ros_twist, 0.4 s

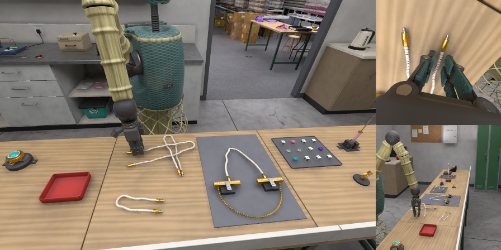R 506 -290 25, 2 6 -100, -95 30 0, 24. Base. Camera 1123 -371 625, -69 39 -61, 47 88 2

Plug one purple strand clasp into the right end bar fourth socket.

twist: {linear: {x: 0.001, y: 0.000, z: -0.005}, angular: {x: 0.00, y: 0.00, z: 0.00}}
gripper: {position: 0.000}
cmd_vel: {linear: {x: 0.000, y: 0.000}, angular: {z: 0.000}}
